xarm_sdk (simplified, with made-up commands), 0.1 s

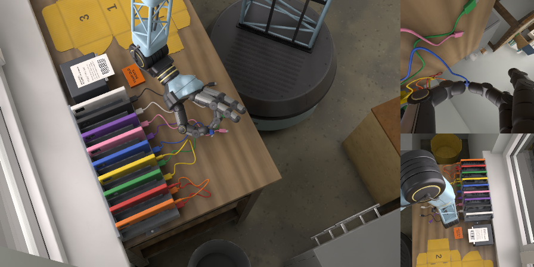R 653 -31 843, 42 84 -35, -56 54 63, 4, tips 0 -16 158, 30 98 175, 0 12 160, -30 95 177. Camera 1074 107 2052, -31 -13 -94, -38 92 0
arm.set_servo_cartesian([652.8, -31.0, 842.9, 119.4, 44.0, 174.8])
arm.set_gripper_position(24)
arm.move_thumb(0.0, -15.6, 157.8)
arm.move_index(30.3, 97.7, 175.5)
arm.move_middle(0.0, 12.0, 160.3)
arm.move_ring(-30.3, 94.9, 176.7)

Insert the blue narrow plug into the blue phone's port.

arm.set_servo_cartesian([656.4, -54.0, 850.0, 106.4, 35.7, 150.9])
arm.set_gripper_position(0)
arm.move_thumb(0.0, -0.6, 148.3)
arm.move_index(30.3, 97.3, 175.7)
arm.move_middle(0.0, -11.8, 144.2)
arm.move_ring(-30.3, 94.9, 176.8)
